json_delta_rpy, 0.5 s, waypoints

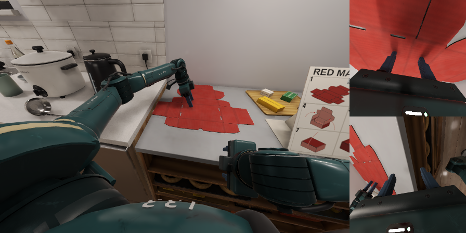R 343 6 923, 50 21 -84, -78 -31 -55, 66. L 633 267 898, 15 -36 -92, 93 38 1, 58. Base. Head 32 40. Camera 101 45 1264, 65 41 -64, 53 -85 0

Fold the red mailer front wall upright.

{"right": {"position": {"x": 7.7, "y": 3.3, "z": -13.8}}, "left": {"position": {"x": -68.1, "y": -38.4, "z": -4.0}, "rotation": {"roll": 0.1, "pitch": 0.3, "yaw": -0.1}}, "base": {"forward": -0.1, "left": -0.1, "turn_left": 0.0}}
